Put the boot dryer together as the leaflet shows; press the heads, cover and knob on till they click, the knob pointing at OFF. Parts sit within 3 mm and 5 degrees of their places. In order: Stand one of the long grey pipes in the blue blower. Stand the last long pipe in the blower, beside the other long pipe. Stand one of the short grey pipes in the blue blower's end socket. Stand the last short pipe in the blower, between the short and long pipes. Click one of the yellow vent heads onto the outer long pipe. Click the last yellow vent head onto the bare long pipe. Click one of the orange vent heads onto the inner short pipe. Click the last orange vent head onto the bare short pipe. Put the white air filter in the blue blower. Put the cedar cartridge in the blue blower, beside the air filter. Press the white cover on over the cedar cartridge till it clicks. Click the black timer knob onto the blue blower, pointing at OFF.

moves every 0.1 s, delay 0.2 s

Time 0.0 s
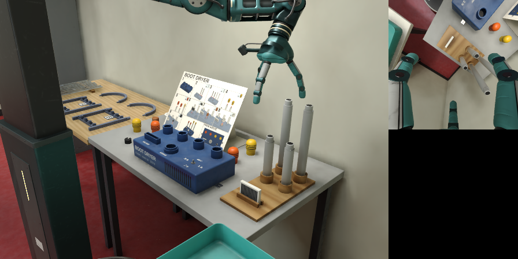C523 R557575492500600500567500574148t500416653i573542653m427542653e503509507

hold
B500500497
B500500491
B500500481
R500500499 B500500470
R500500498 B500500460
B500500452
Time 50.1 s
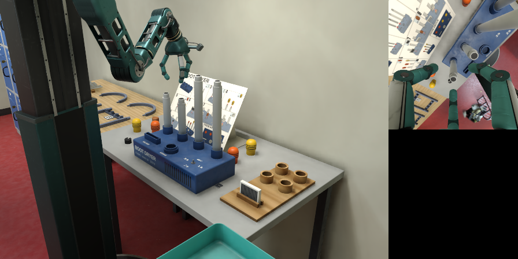C523 R482587589500600500428500430070t500457652i537522653m463522652e440563528

B441505447
B448505455
B456504463
B466503474
B478503486
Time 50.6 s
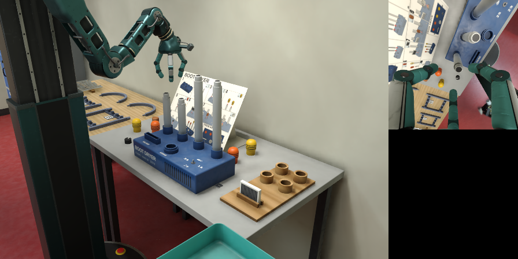C523 R476587594500600500415500447070t500457652i537522653m463522652e423563542

R501500499 B491502495
B499502504
B501502510
B500502517
B500502526
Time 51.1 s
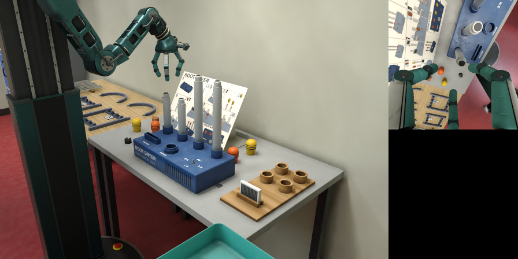C523 R473587598500600500414500449070t500457652i537522653m463522652e420563546

R498500503 B500502535
B500502542
B500502550
R500500499 B500502557
B500502563
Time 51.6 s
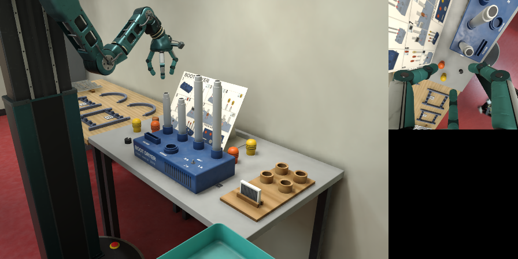C523 R464587609500600500421500439070t500457652i537522653m463522652e417563551

B500502568
R499500501 B499502573
B499502576
B499502580
B500503582
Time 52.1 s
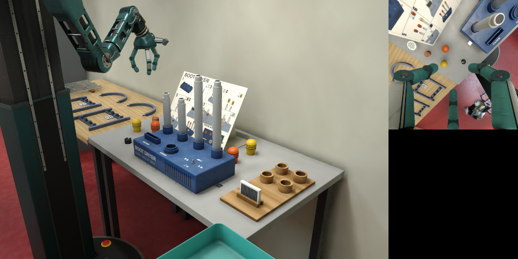C523 R443587627500600500438500421070t500457652i537522653m463522652e411563560

B499503584
B499503583
B499503583
B500503582
B500503580
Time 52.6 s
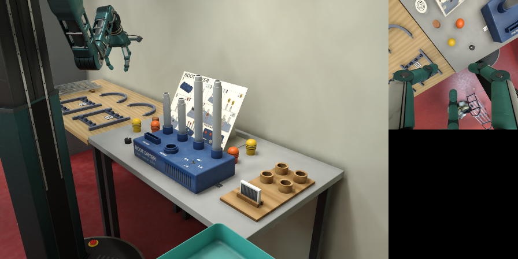C523 R410587641500600500465500406070t500457652i537522653m463522652e401563568

B500503577
B499503573
B499503568
B499503563
B499503557
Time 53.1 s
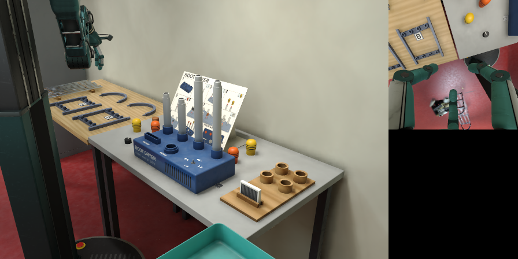C523 R381587645500600500491500400070t500457652i537522653m463522652e392563572

B499503550
B499503543
R501500500 B498503535
R501500500 B498503527
B498503520
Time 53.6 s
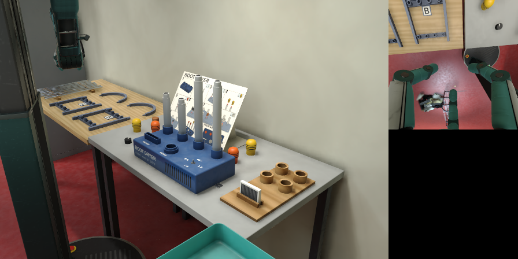C523 R356587643500600500513500401070t500457652i537522653m463522652e383563573

B498503512
R501500500
hold
hold
R509507500500502500500 B500500500
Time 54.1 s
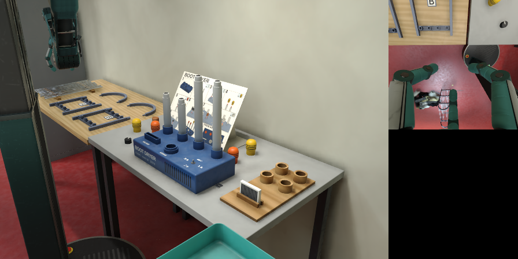C523 R351588641500600500518500402070t500457652i537522653m463522652e381563573

R519515501500504500500
R530523503500507500500
R537529503500509500500
R543534502500510500500
R546537502500511499500
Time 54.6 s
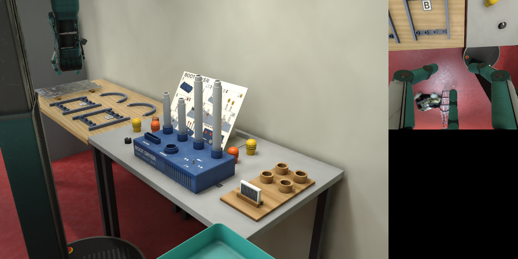C523 R361595642500600500510500401070t500457652i537522653m463522652e387566569

R548538502500512499500
R549538502500512500500
R550537503500512500500
R550537502500512499500
R549537501500512499500
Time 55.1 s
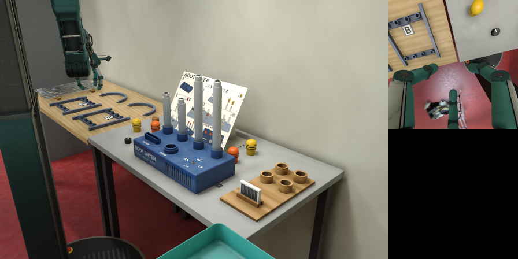C523 R386615643500600499489499401070t500457652i537522653m463522652e396569562

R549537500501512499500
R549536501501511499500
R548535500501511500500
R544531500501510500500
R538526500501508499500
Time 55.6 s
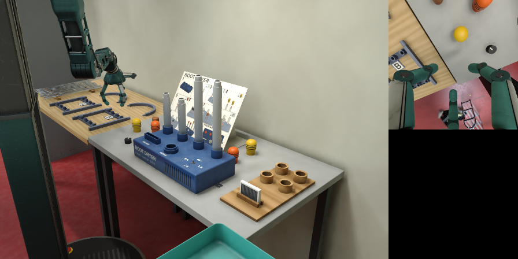C523 R412635644500600499468499405070t500457652i537522653m463522652e403569563

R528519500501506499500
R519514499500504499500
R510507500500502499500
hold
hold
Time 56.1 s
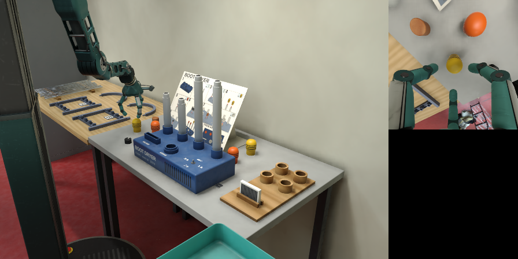C523 R428646643500600499457499410070t500457652i537522653m463522652e407567567

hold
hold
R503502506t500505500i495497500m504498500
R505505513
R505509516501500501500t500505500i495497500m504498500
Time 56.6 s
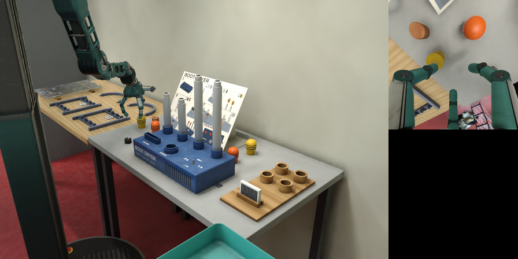C523 R429647644500600500456500410070t500457652i537522653m463522652e407567567

R504514513t500505500i495497500m504497500
R503519507t500505500i495497500m504497500
R501523501t500504500i495497500m504497500
R499525495499501500500t500498501i495497500m504498500
R497526490i495497500m504498500
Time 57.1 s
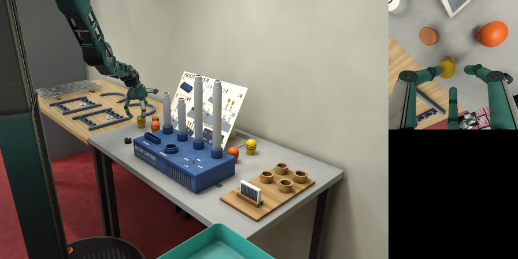C523 R431652652501600503457503410048t500470650i528516653m470518652e410561580

R496525487495500502500i495497500m504498500
Ri495497500m504498500
Ri495497500m504498500
R494521483i495497500m504498500
Ri499500499m504498500
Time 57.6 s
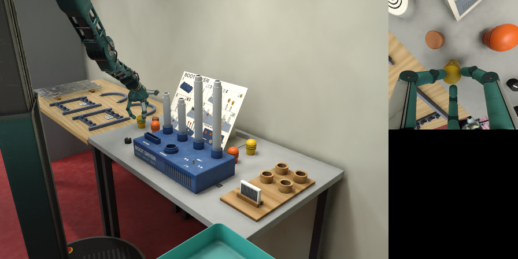C523 R432654654502600507456507410035t500476645i522513653m475514652e411558584

Ri500500499m504498500
Rm504497500
Rt500493506i491495497m507496497
hold
hold
hold
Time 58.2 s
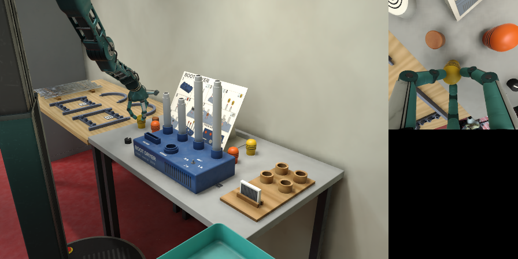C523 R432654654502600507456507410031t500476645i520512652m479512652e411558584

Ri493496497
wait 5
R496510484492501503500
R498498483491503503500
R505484482492507502500t500496504
R515471482493511501500t500500502i497498499m503498499
R526459479495514500500t500504500i496498499m504498499
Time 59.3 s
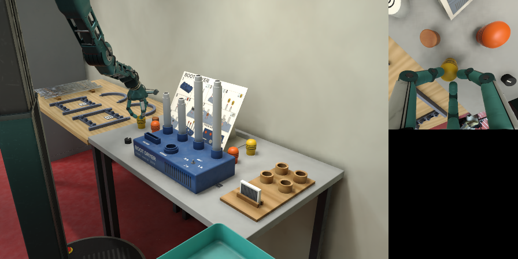C523 R432651650501600501452501412027t500469651i514508650m484509650e409563576

R525464479496513500500t500497502i505503503m495503503
R513483487t500501501i501501503m499501503
Rt500502501
Rt500504501i497498501m503498501
Rt500504500i496498500m504498500
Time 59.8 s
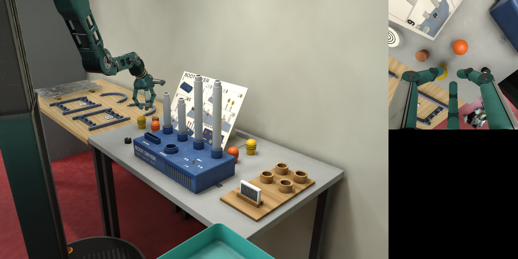C523 R441637642500600496438497421026t500471652i514508652m484509652e410566569

R500500500t500505500i496498500m505497500
Rt500506500i495497500m505497500
Rt500505500m505497500
Rt500505500i495497500m505497500
Rt500505500i495497500m505497500
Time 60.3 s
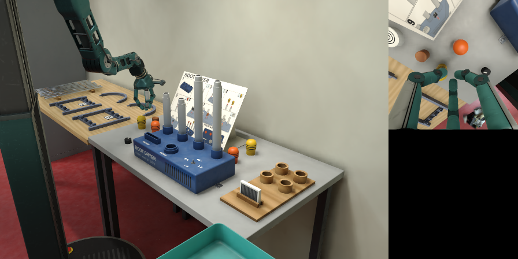C523 R441637642500600495438496421012t500479653i509505653m490506653e410566570

Rt500505500m505497500
Rt500505500m504498499
Rt500505500
Rt500505500 B500500504
Rt500505500 B500500517
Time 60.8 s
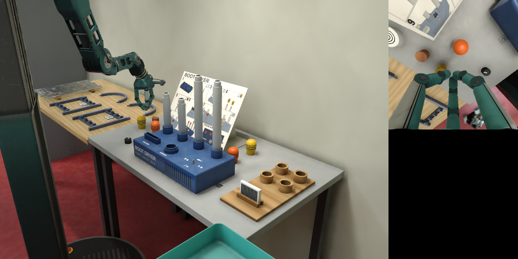C523 R441638642500600495438496421003t500487653i507504654m493504654e410566570

Rt500505500 B500500534
R499500501t500506499 B500500544
Rt500511494i484491489m517490489 B500500539
R499500500t500509495i487492492m514492492 B500500524
Rt500503498i493496496m507496496 B505500507
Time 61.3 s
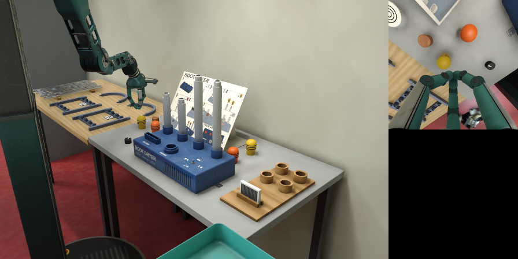C523 R428638648501600495448496415000t500492653i506504654m494504654e406566573

R502500499 B515500499
Ri494496496 B523500497
Rm506496496 B522500497
hold
R499500500
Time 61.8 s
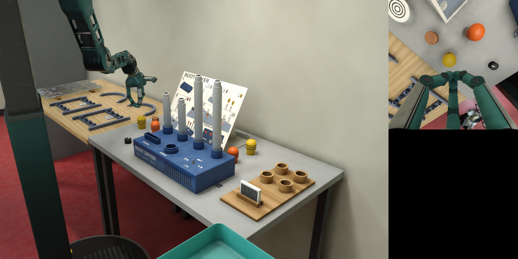C523 R432637652501600495449497414000t500492653i506504654m494504654e410566575

hold
Ri494497496
hold
Rm506497496
hold
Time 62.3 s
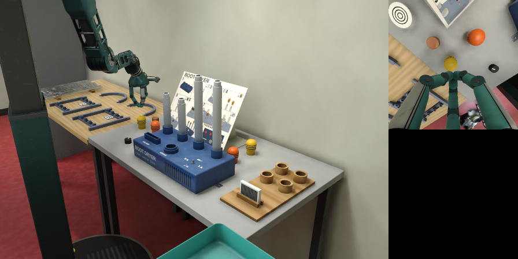C523 R433637652501600495449497414000t500492653i507504653m494504653e413566576

hold
hold
hold
R499503499502500500500t500502498i496497497m505497497
R500508501504500501500t500492501i506503500m495503500
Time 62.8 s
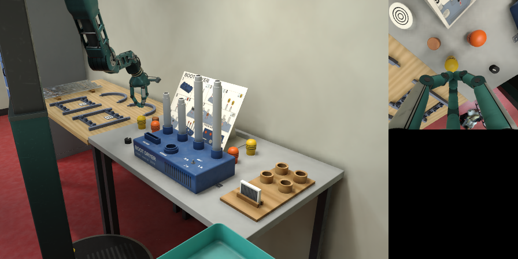C523 R434637652501600495449496414000t500492652i507504653m493504653e413566576

R500511501504500501500t500475501i522513501m478513501
R499510501t500469500i531518500m469518500
R497510500t500474499m474515499
R497510500501499500500t500487499
R498510500
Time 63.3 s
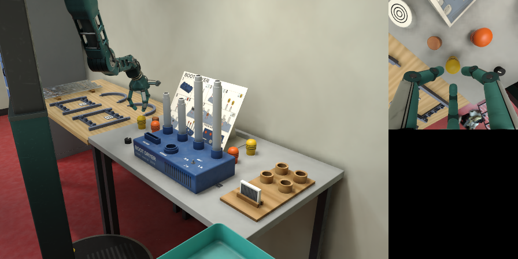C523 R434642653500600500449500414060t500461653i533519653m467519653e413566575

R499509500500499500500m498501500
R499505501
hold
hold
Ri499500500m501499500
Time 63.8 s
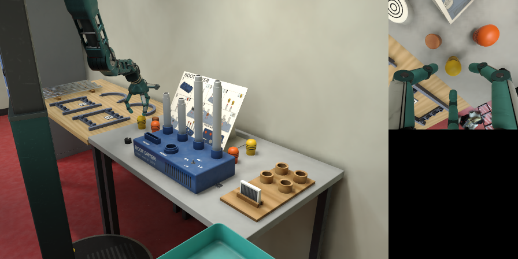C523 R433646653500600500450500413071t500457652i538522653m462522652e413566576

hold
hold
R501510500t500503500i497498500m502499500
R501520500t500505500i495497500m504497500
R501525500t500505500
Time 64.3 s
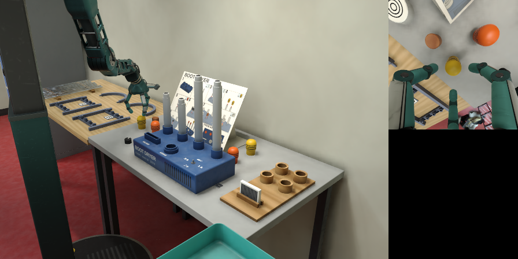C523 R433647653500600500450500413069t500457652i537522653m463522653e413566577

R501524500t500505500i495497500m504497500
R500520500t500505500i495497500m504497500
R500514500t500505500i495497500m504497500
R500507500t500505500i495497500m504497500
Rt500505500i495497500m504497500
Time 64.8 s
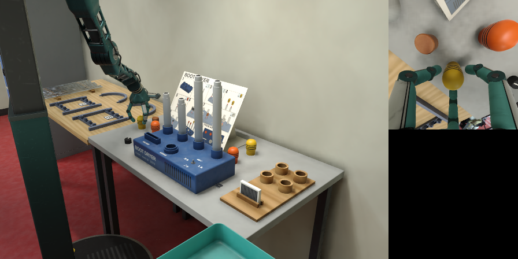C523 R433659653500600500450500413053t500466652i530517653m469518653e415561586

Rt500505500i495497500m504497500
Rt500505500i495497500m504497500
Rt500505500i495497500m504497500
Rt500499500i499500499m504497500
Rt500507498i490494496m509495497
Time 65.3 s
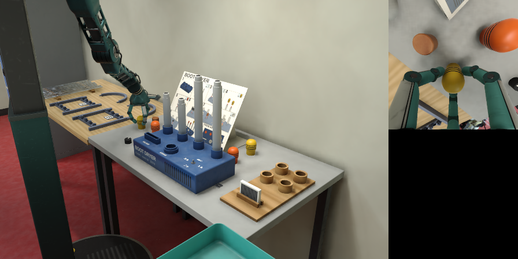C523 R433659653500600500450500413040t500472653i524514653m475515653e415561587

Rt500523490i472484484m526485486
R500499500t500530485i465480477m533481478
R501489500500501500500t500528485
R502478499500502499500
R508467493499506499500t500527486
R514461487499510499500t500529485i465479476m533481478
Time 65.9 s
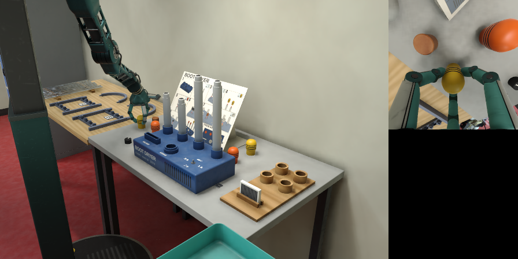C523 R433658653500600500449500414036t500474652i523513652m477513652e414562584

R523458481499513499500t500532482i461477471m537479473
R530457476498515500500t500535479i458475466m540477468
R535458472498516500500t500536477i457475463m542476465
R536460471499516500500m542476466
R537462469499515500500
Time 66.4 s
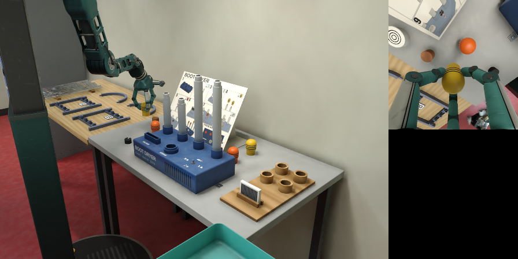C523 R444635643501600498432499427035t500474652i522513652m477513652e414569567

R538463468499515500500
R538463467499516500500
R538464466499516500500
R538465466499516499500
R538466466500517499500
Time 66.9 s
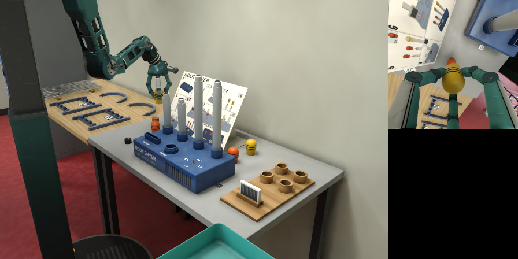C523 R463615626500600498414498449035t500474651i522513652m477513651e418570562

R538466464501517499500
R537466463501516499500
R536467462501516498500
R535468462501516498500
R535468461502516498500
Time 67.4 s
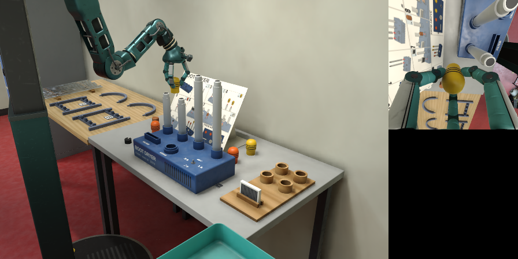C523 R483596607500600500403500477035t500474651i522513652m477513651e425569561

R534468460502516497500
R532469459502515497500
R531469458501515497500
R531470457501515497500t500531482i462477471m537479473
R529472455501515496500t500526487i467480478m531482480
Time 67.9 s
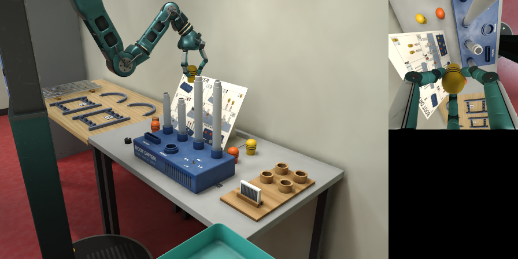C523 R501579585505600503400505506035t500474651i522513652m477513651e438565560

R527474452501515497500i467480478
R524476450501515498500t500528486i465479476m534481478
R520480448500515499500t500527487i467480478m532482480
R515485446499514501500i467480478
R511491450498513503500i467480478
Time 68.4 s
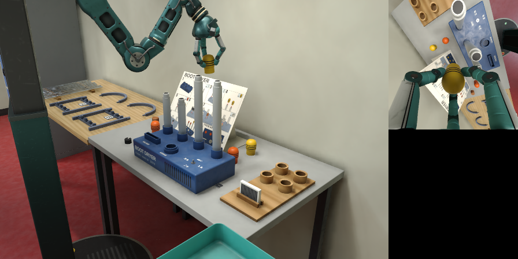C523 R515566562511599504405509531036t500474652i523513652m477513652e450560554

R507497456498511505500
R504501468498508507500i467480478
R502504480499505507500i467480478
R501503491499503504500i467480478
Ri467480478
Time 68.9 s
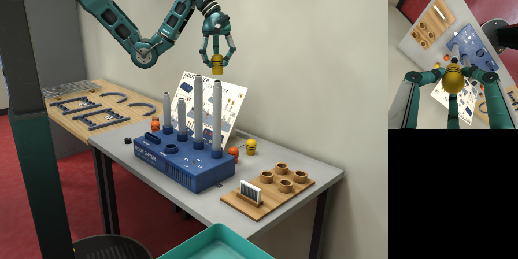C523 R520563537502600500414502552036t500474652i523513652m477513652e460554544

Ri467480478
Ri467479478
R500500500i467479478
Ri467479478
Ri467479478
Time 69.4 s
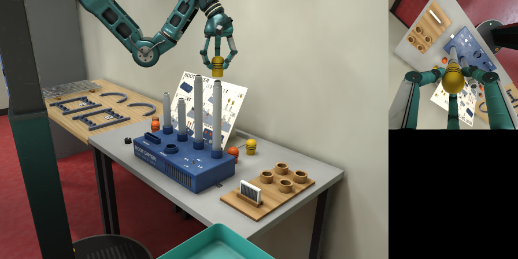C523 R520563535500600499415500553036t500474652i523513652m477513652e460554544

R500503499i467479478
R499506498i467479478
R499508498i468479478
R499509499i468479478
R500510500i468479478
R500510500i468479478
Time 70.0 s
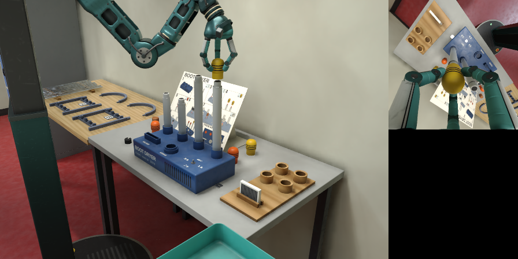C523 R520566535500600499415500553036t500474652i523513652m477513652e458556544

R500511500i468479478
R500512500i468479478
R500514500t500529485i466478476m533481478
R500515500t500532482i462476471m537479473
R500519500t500535479i459474467m540477469
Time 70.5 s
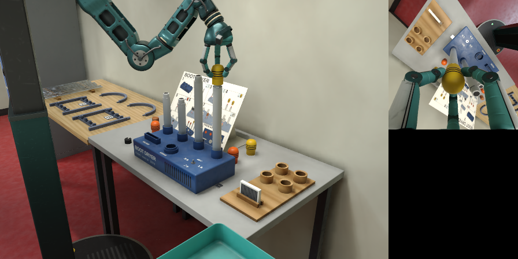C523 R520571535501600499415501553036t500474652i523513652m477513652e455558544

R500520500t500536478i457475464m542476466
R499519500
R499518500
R500513500
R501508500
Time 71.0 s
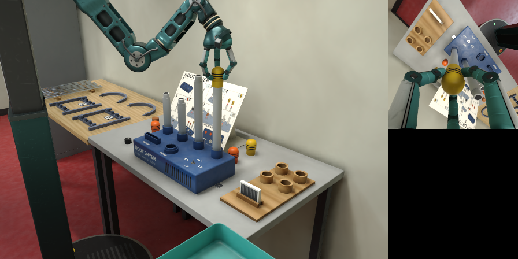C523 R520573535503600499415503553035t500474651i522513651m477513651e454558544

R501505500
R500502500
R499502500
hold
hold
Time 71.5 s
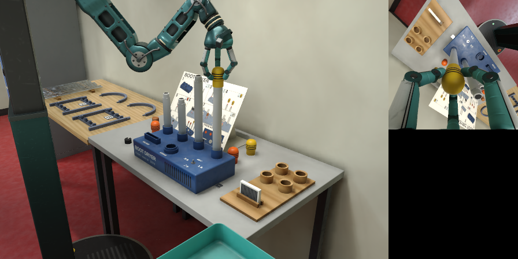C523 R520572535501600499415501553035t500474651i522513651m477513651e455558544

R499501500t500520491i475486486m524486487
R499501500t500501500i499500500m501500500
R499501500t500499500i501500500m499500500
Rt500499500
Rt500499500i501500500m499500500
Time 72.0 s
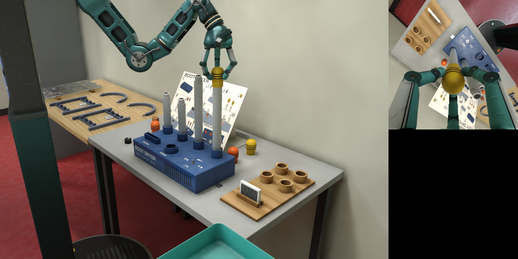C523 R520572535501600499415501553038t500473652i524514652m476514652e455558544

Rt500498500i501501500m499501500
Rt500491500i509505500m492504500
Rt500484500i514508500m487508500
R500491500t500488500i511506500m489506500
R500479500
R501472499502502500500m498501500
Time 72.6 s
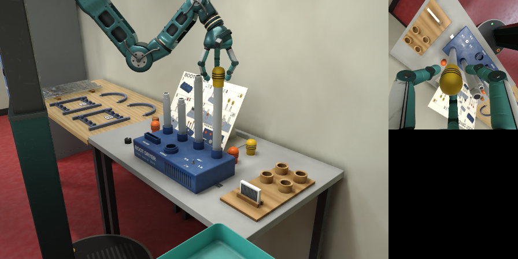C523 R520571535500600499415500553067t500457652i536521652m464521652e455558544

R503472497504505499500t500500501m500500501
R508477488504509499500
R513483478504512499500
R518492467503513499500
R520501459501512499500
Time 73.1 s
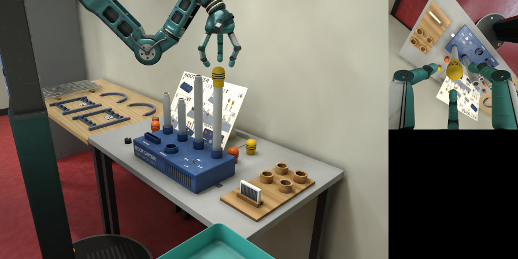C523 R523558530502600505422498563070t500456653i538522652m463522653e465550540

R519512452499508501500
R516521448497504502500
R514528446496501503500
R512532446496500502500
R511534446497499501500
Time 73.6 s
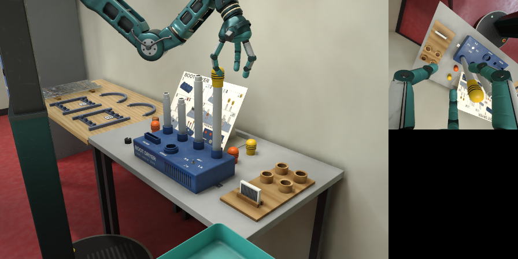C523 R532566504499600503431497572070t500456653i538522652m463522653e468546528

R510535447
R508533450499499499500
R506529456
R505523466499499498500
R503517476
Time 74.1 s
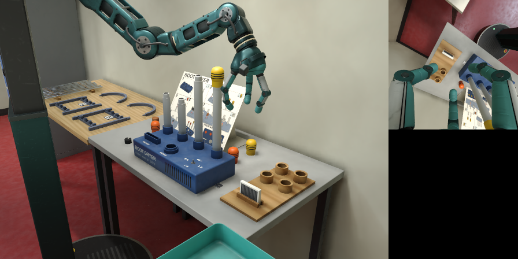C523 R537583477498600501430498572070t500456653i538522652m463521653e467541515

R501510486
hold
hold
hold
hold
